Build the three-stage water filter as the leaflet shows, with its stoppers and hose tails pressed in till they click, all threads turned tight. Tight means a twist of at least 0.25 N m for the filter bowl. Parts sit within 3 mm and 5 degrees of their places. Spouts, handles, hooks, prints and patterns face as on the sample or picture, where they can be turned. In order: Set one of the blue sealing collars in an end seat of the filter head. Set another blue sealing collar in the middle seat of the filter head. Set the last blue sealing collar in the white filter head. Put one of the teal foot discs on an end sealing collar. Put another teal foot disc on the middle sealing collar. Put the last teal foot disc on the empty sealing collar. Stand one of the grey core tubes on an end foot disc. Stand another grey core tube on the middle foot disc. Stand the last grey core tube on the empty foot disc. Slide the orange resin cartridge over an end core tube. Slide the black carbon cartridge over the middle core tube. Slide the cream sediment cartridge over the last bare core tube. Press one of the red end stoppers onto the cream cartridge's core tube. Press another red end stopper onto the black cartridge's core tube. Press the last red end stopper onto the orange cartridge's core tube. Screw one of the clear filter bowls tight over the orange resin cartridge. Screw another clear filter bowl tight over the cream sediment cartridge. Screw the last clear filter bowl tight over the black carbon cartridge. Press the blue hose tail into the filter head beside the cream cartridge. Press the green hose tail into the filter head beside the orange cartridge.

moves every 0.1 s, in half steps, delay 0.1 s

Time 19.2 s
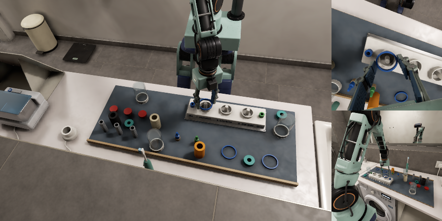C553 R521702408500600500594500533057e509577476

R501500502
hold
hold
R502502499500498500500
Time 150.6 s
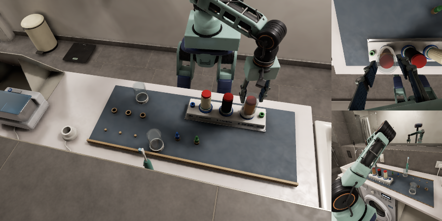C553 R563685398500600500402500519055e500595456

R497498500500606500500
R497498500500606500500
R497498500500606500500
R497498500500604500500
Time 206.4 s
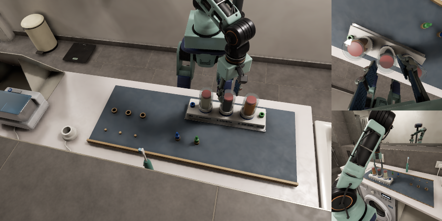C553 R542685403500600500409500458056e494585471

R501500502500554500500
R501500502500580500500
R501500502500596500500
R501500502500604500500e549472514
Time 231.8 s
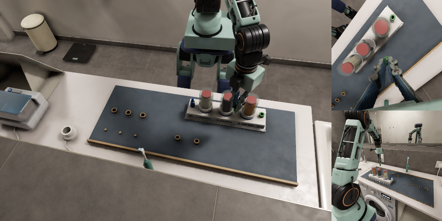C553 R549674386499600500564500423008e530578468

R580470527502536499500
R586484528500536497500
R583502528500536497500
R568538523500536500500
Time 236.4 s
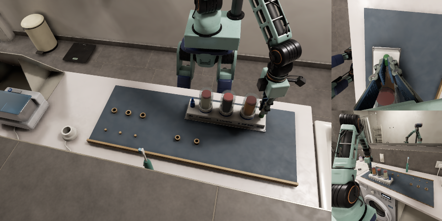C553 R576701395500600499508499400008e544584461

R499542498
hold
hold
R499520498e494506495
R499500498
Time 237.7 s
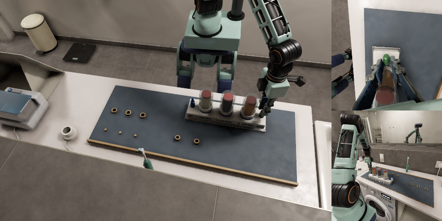C553 R576700395500600500508500400022e542583462

hold
R501492502
R501476502
R501452504500494500500
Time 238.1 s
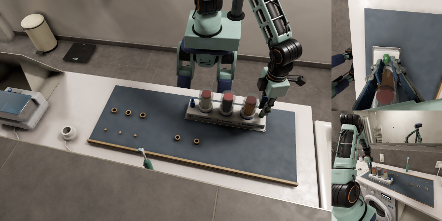C553 R576698395500600500508500400022e542583463

R501428512500484500500
R504418519500476500540
R505426528501470502540
R507434534501466502540
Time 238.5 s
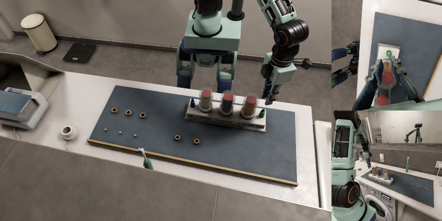C553 R576683398500600499521499402025e541578469

R509438540502466499540
R509442548502466499540
R510442552501468502540
R509452548501474502538
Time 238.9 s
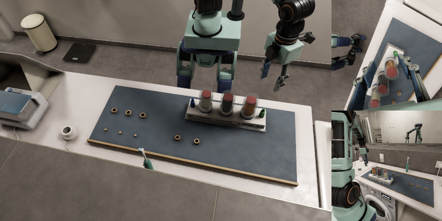C553 R578668409500600499548500412063e538571483

R509472538500482500500
R504488524502490499500
R501496509503496500500
hold
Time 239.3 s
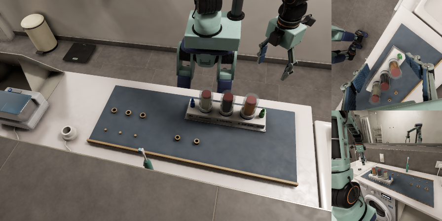C553 R579664414500600500556500417100e537569488

R502502499
hold
hold
hold
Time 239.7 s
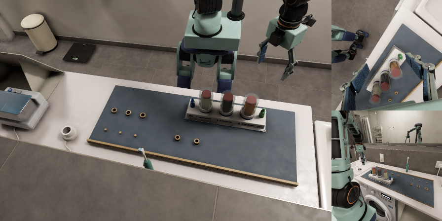C553 R579664414500600500556500417100e538570488

hold
hold
hold
hold
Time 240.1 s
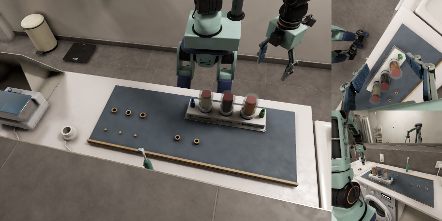C553 R579664414500600500556500417100e538570487

hold
hold
hold
hold
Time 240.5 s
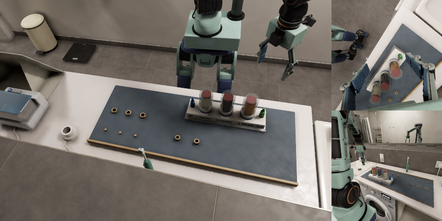C553 R579664414500600500556500417100e538570487

done
